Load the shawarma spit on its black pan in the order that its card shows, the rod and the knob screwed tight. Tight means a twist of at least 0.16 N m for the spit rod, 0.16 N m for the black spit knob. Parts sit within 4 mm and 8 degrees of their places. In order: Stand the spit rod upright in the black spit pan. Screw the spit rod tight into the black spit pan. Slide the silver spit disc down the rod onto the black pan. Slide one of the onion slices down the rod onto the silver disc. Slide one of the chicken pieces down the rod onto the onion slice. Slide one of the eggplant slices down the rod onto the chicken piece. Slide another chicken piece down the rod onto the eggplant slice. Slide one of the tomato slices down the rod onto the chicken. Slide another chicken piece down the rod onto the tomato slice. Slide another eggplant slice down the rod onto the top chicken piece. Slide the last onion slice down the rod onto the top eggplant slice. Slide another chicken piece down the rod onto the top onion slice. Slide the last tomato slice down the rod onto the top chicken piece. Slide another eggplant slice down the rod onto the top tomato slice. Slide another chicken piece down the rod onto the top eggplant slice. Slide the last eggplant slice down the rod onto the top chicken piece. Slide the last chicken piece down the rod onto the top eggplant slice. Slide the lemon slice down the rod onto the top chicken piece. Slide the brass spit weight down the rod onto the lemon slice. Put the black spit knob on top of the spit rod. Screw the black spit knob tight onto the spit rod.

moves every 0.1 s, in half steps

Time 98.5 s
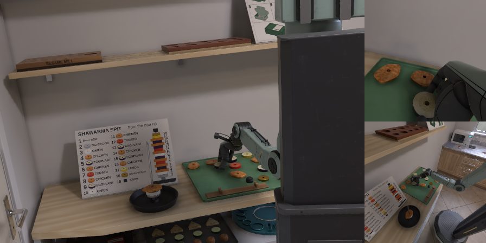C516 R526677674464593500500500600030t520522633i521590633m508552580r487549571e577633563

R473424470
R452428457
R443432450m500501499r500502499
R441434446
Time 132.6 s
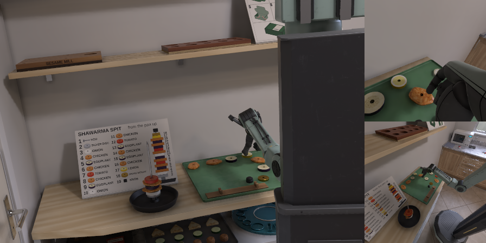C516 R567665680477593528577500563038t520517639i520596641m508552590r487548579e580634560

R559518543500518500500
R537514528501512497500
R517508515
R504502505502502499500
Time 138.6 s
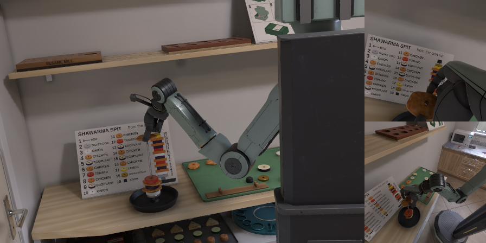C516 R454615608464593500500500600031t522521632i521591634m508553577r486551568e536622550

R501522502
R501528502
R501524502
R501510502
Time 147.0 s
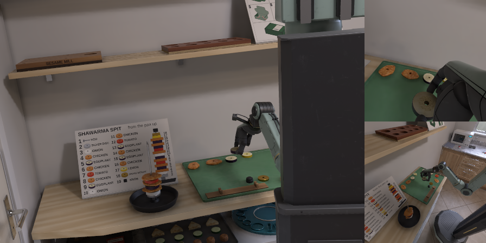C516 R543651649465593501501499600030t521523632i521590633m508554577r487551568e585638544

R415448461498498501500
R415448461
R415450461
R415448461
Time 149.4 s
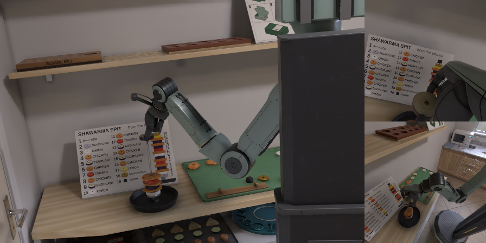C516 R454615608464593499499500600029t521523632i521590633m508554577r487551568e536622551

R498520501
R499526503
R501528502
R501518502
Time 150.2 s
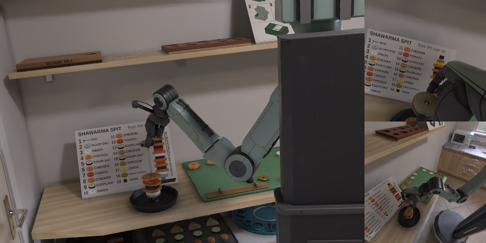C516 R454622608464593499499500600029t521523632i521590633m508554577r487551568e540624550

R495504498
R497512499
R501524502
R503546501
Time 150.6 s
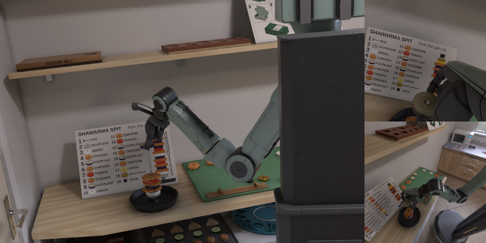C516 R454625608464593499499500600029t521523631i521589633m508554577r487551568e541625549

R502566499
R500578500
R500582500
R500580500
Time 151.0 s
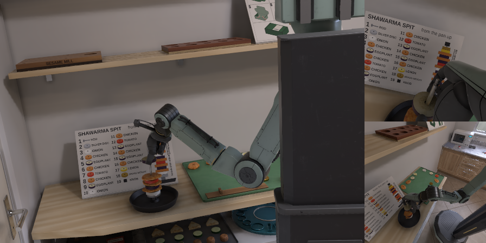C516 R454641608464593499499501600029t521523631i521589633m508554577r487551568e548629546

R500572500
R502552499
R502532499i500498499
Rt500501500i500499500
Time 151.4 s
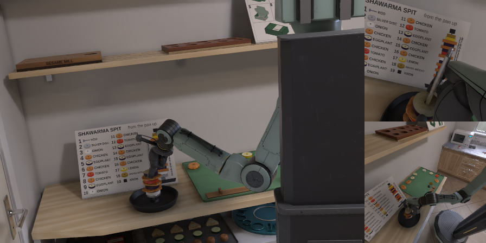C516 R454653608464593499499501600029t521523631i521589633m508554577r487551568e552631544

R500500500t500500501i500500501
R500494500t500499502i500501502
R500494500t498499503i500501503
R500496500t499499503i499501503
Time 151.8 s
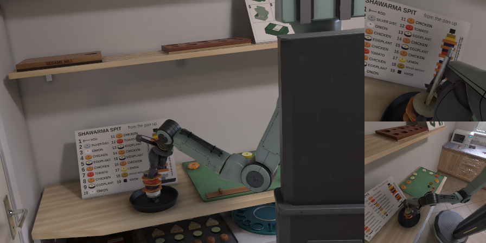C516 R454653608464593499499500600031t520522634i521591635m508554577r487551568e552631544

Rt498497506i498502506
Rt500494508i499503507m500499504r500499503
Rt498496506i499504506m500499507r500499506
Rt499498502i500503502m500499509r500499506
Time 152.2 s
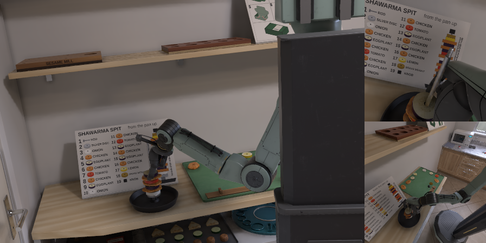C516 R454653608464593499499500600038t519516642i520595643m508553581r487550571e552631544

R511498500t500499500i500502500m500500507r500499507
R526496500t501498500m500500505r500499505
R552494507r500499504
R580492515t501500499i500500499m500500502
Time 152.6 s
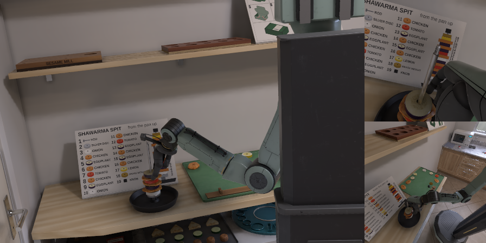C516 R460652609464593500499500600041t519515642i520597643m508552589r487549578e556633543

R594496529t500502499i500498500m500500501
R594504546t500500499i500500499r500500501
R592508555t500502500i500498500
R589510559t500504500i500495499m500500497r500500498
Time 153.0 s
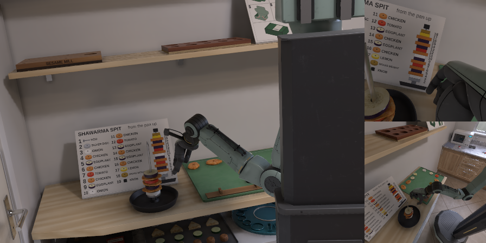C516 R481652618464593499499501600039t519516641i520596642m508552589r487548580e569637541

R589508559502502499500t500500499i500500499m500500501r499500500
R589508559m500500501r500500501
R589510559i500503499r500500501
R589510559
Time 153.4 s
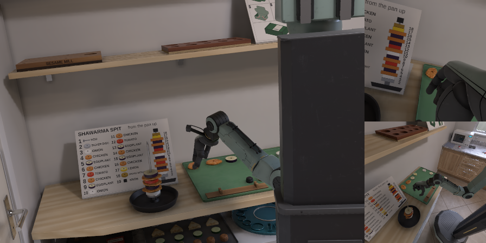C516 R501654631463593500500500600038t519517640i520596641m508552590r486548580e576638541

R589508559
R589508559
R589510559
R589510559
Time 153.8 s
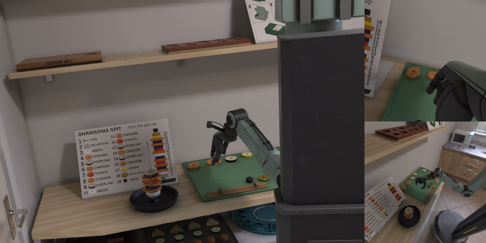C516 R521656645463593500499500600039t519516640i520596641m508552590r486548580e581638543

R589510559
R590508561
R590508561
R589510559
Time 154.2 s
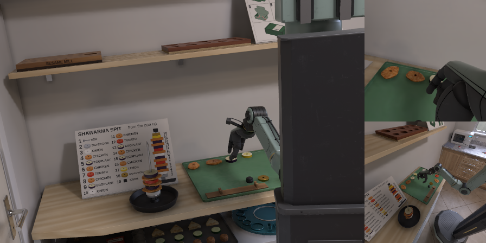C516 R541658658463593500499500600039t519516640i520596641m508552590r486548580e584637550

R589508559
R589508559
R589508559
R589508559
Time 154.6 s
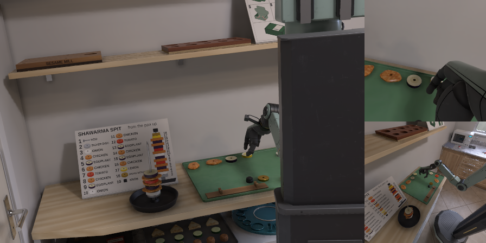C516 R561660671463593500499500600039t519516640i520596641m508552590r486548580e588634559

R589508559
R589508559
R589508559
R589508559
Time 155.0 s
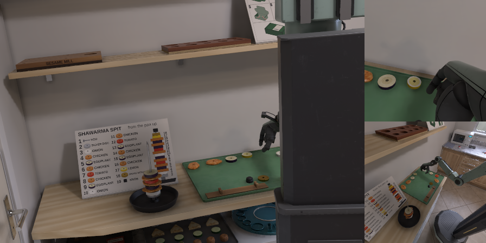C516 R580662685463593500499500600039t519516640i520596641m508552590r486548580e595629572

R589508559
R589508559
R586512558501502497500
R580518554
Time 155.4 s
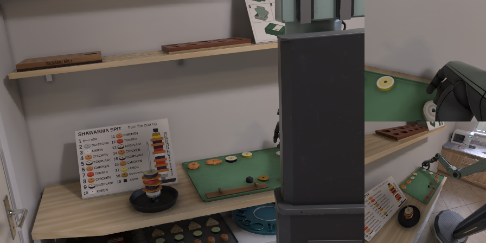C516 R598664696463593499499500600039t519516640i520596641m508552590r486548580e604620585

R562520541
R538516525
R518508512
R506502504
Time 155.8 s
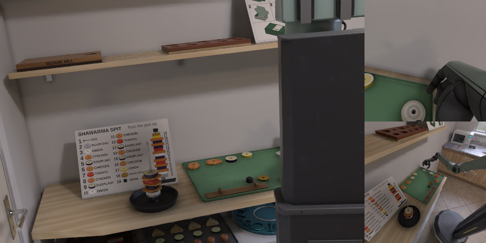C516 R610668705464593500500500600039t519516640i520596641m508552590r486548580e610613592

hold
hold
hold
R494514500
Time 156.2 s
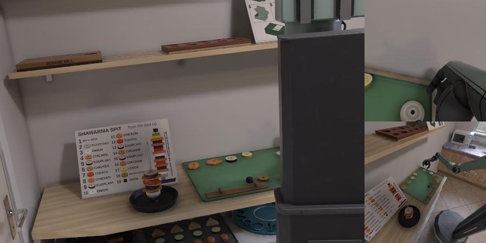C516 R610668705464593500500500600039t519516640i520596641m508552590r486548580e610613592

R487528501
R483540501
R480546499
R482542499
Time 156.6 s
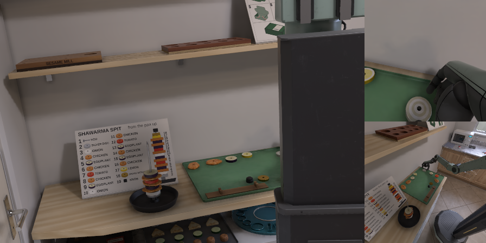C516 R607676705464593500500500600039t519516640i520596641m508552590r486548580e608613593

R487532501t501502497i501498497
R494520500t502505492i502495492
R497512499t502505492i502496492
R497512499t501504492i501496493
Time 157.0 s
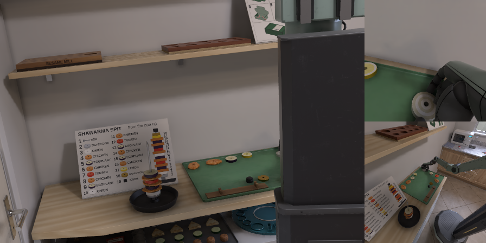C516 R605682705464593500500500600033t521520633i521592634m508552590r486548580e608613593

R496510500t499500502i499499502m500500499
Rt499502504i500496503m500500497r500500497
Ri500496503m500499496r500500496
R499508498t500504500i501494498m500500496
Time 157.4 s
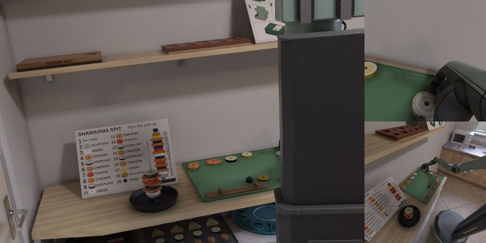C516 R605682705464593500500500600032t521521634i521592636m508552587r486548577e608612593

Rm500500496r500500497
R499508498i501495497m500500496r500500497
R501492497m500500496r500500497
R501474497m500500496r500501497
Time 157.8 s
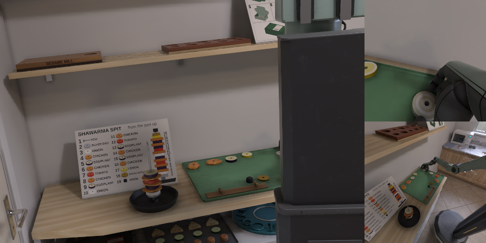C516 R605682705464593500500500600032t521521634i521591634m508552582r487549573e608613593

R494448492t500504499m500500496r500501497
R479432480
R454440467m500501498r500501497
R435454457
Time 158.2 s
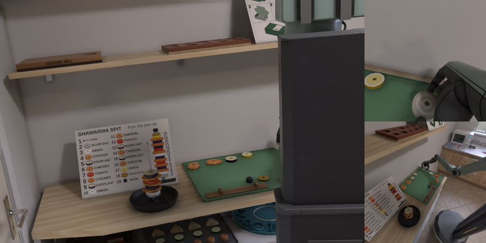C516 R600669700465594501501499600032t521521633i521591633m508552578r486550570e604619586

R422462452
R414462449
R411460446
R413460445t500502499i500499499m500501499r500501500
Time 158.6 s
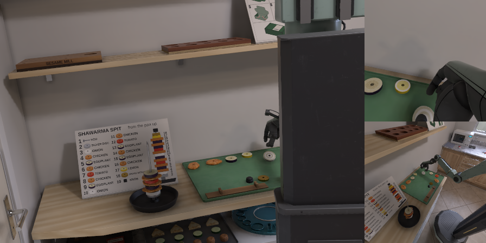C516 R582660689465594501501499600027t521524633i522587632m508553577r486550569e596627575

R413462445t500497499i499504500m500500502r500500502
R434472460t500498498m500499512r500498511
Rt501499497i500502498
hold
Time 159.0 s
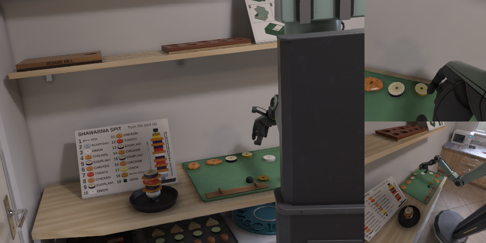C516 R569654681465594501501499600029t521523631i522590632m508552587r487548577e591631569

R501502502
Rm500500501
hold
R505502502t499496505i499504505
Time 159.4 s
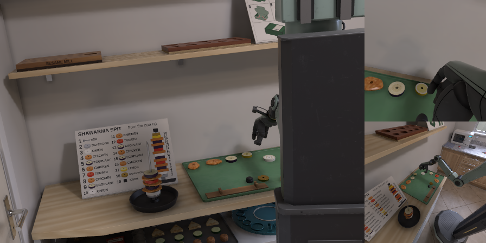C516 R569655681464593500500500600028t522523629i522589630m508552590r486549579e591630569

R516510508t496494509i498506510
R536520520
R559534532t498498504i499503505
R572542540t499499502
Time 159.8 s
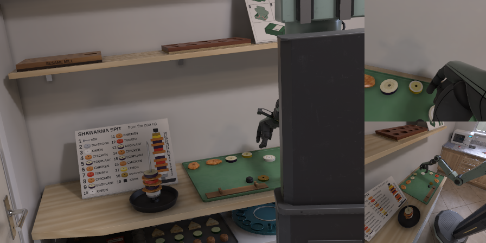C516 R577659685464593500500500600038t518517638i520596640m508552590r486549579e594629572

R578544542i500500501
R567536537t501499501
R547524526
R528514515
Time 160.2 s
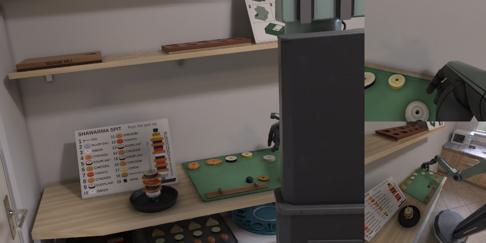C516 R591667693464593500500500600038t519517639i520596641m508552590r486549579e600625579

hold
hold
R500500500
hold
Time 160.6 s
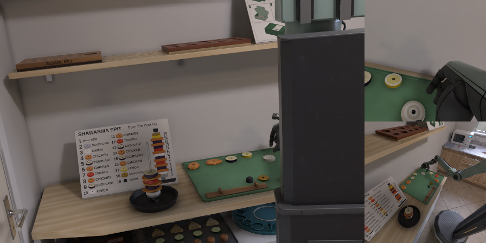C516 R592668694464593500500500600038t519517639i520596641m508552590r486549579e600624580

R498508501
R494520500
R489532500
R483544501
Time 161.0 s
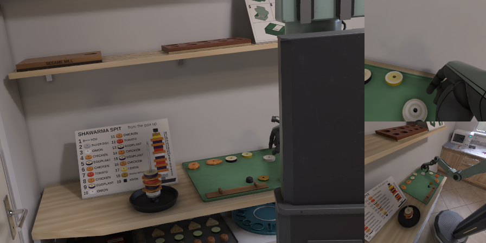C516 R591672694464593500500500600038t519517639i520596641m508552590r486549579e600624579

R482548499
R485540500
R490526502t502503495i501497495
R496516500t502505492i501495492
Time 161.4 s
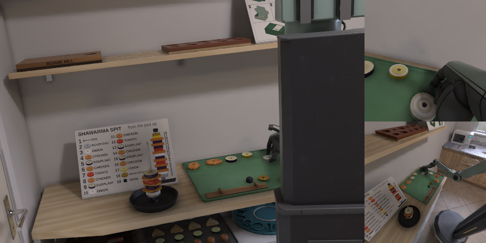C516 R588680694464593500500500600037t520517638i520595640m508552590r486549579e598625579

R497514499t502505492i502496492
R496510502t500503497i500499500
R498506501t499501503i500498503m500500498r500500499
Rt499502504i500496503m500499496r500500496
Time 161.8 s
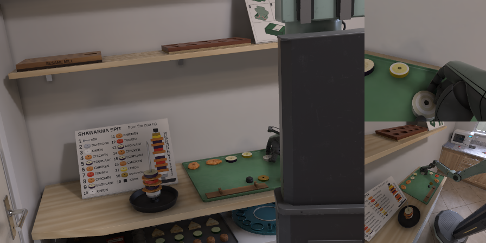C516 R587682694464593501500499600032t521521633i521592635m508552589r486549579e598625579

hold
Rt500504499i501495498m500500496r500500496
Rm500500496r500500497
R499504498m500500496r500500497
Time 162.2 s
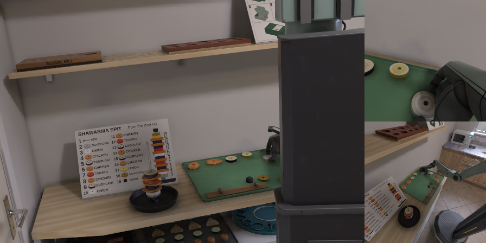C516 R587682694464593500500500600031t522521633i521591635m508552584r486549574e598625579

R501488497i500496499m500500496r500501497
R498466494
R491440489m500500497r500501497
R473432476
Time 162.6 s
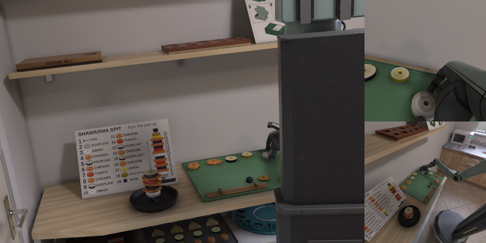C516 R587675693464593501500500600031t521521633i521591635m508552580r486550571e598626577

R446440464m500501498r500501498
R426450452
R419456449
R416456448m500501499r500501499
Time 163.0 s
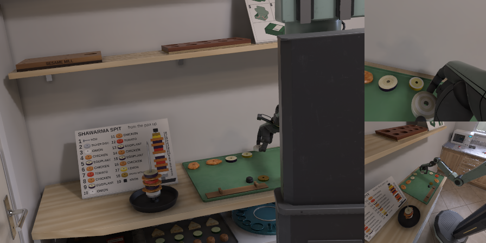C516 R572663683465594501501499600032t521521633i521591635m508553578r486551569e592631569

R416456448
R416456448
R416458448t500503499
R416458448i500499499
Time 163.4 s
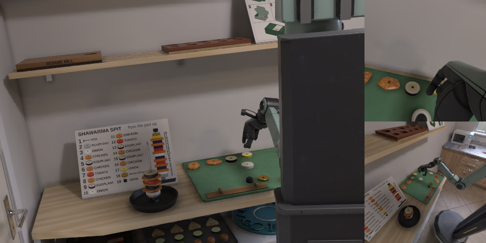C516 R554653672465594501501499600027t521525633i521588634m508554577r486551568e586634561

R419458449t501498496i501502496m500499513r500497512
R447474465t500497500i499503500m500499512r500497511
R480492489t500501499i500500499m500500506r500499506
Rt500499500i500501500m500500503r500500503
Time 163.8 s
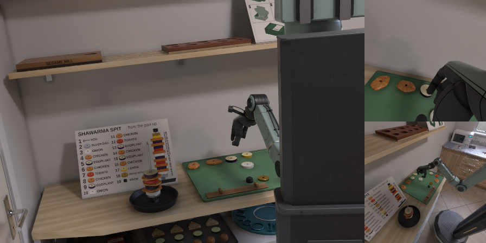C516 R543647664465594501501499600029t521523631i521590633m508553588r486549578e583634559

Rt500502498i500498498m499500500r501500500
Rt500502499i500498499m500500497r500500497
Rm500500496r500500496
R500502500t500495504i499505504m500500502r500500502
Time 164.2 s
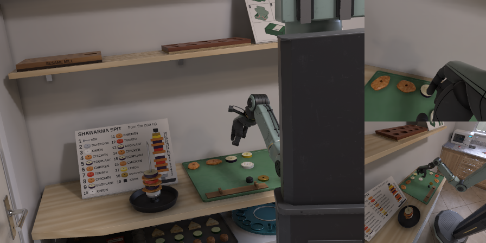C516 R543647664464593500500500600025t521526630i522587631m508553585r487549576e583634559

R508508503t497491510i498509510
R517518510t498492509
R529534518502500499500t496496505
R540548525t500499501
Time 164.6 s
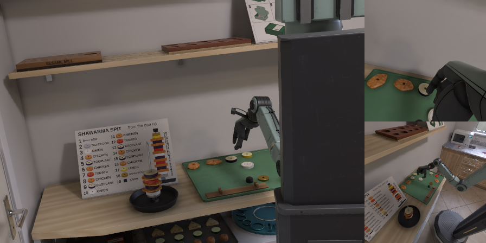C516 R545650666464593500500500600038t519517639i520596641m508552589r487549580e584634559

R551558529503500501500
R557560533
R557552533
R551540529504502498500
